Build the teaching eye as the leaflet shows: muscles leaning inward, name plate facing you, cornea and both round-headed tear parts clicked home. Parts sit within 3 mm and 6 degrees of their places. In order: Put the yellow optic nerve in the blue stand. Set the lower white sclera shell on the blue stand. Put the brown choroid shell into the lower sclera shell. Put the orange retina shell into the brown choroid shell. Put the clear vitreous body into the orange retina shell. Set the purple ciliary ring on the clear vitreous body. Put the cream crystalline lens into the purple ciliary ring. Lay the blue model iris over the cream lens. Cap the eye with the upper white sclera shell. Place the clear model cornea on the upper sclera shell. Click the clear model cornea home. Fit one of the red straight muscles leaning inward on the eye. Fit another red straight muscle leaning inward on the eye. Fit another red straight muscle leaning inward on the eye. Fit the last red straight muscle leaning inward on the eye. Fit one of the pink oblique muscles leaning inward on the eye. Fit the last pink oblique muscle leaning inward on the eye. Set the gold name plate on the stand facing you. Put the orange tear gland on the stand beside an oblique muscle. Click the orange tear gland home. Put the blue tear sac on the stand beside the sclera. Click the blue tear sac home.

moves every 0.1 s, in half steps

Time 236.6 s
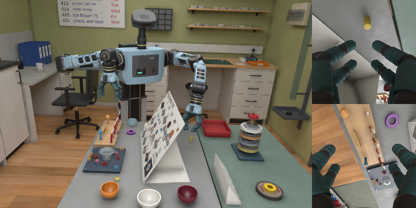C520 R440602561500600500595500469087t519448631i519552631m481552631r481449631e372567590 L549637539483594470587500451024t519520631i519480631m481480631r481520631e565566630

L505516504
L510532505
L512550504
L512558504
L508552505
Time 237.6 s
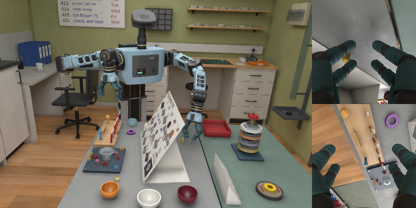C520 R440602561500600500595500469087t519448631i519552631m481552631r481449631e371567590 L551649540483594470587500451024t519520631i519480631m481480631r481520631e563573629

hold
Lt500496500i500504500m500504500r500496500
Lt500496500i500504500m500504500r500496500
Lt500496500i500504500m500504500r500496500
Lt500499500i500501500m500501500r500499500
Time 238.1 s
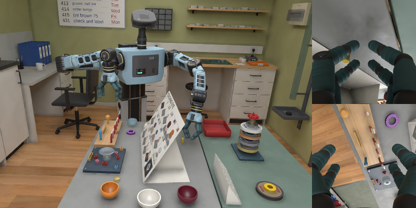C520 R440602561500600500595500469087t519448631i519552631m481552631r481449631e372567590 L551649540483594470587500451012t519514631i519485631m481485631r481515631e563573629

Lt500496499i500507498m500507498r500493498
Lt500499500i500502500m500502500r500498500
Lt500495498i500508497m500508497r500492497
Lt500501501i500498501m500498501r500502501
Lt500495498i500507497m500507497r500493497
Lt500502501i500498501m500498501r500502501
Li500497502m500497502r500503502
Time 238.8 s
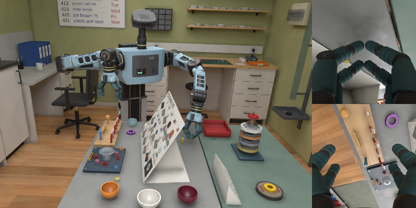C520 R440602561500600500595500469087t519448631i519552631m481552631r481449631e372567590 L551649540483594470587500451002t519510630i519492629m481492629r481509629e563573629

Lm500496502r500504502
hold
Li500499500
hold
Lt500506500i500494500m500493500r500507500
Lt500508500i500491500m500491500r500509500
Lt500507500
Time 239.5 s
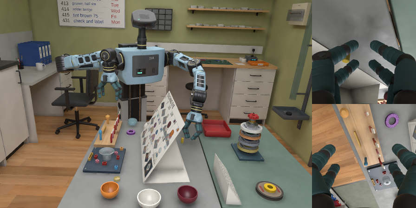C520 R440602561500600500595500469087t519448631i519552631m481552631r481449631e372567590 L551649540483594470587500451019t519518631i519482631m481482631r481518631e563573629

hold
hold
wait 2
L500482504500498500500
L499466503500490500500
L491450496500470500500
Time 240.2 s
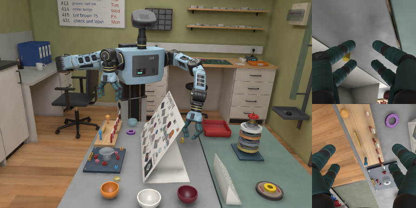C520 R440602561500600500595500469087t519448631i519552631m481552631r481449631e372567590 L551647540484594470588500452025t519520631i519479631m481480631r481520631e564572630

L478444490500450500500
L461448482500434500500
L449458478500432500500
L445472480500448500500
L451484486500468500500
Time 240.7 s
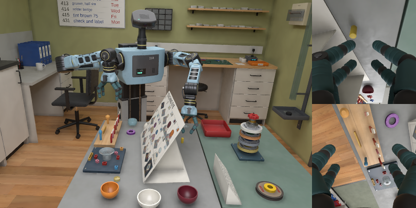C520 R440602561500600500595500469087t519448631i519552631m481552631r481449631e371567590 L545639536494594467599500483025t519520631i519479631m481480631r481520631e558563627

L468492494
hold
L495498503
hold
hold
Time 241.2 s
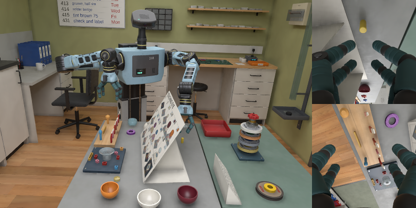C520 R440602561500600500595500469087t519448631i519552631m481552631r481449631e372567590 L540638535498594466600500493025t519520631i519479631m481480631r481520631e555563626

hold
L498514504497500499500
L497532502
L497548502
L498554501
L498550501
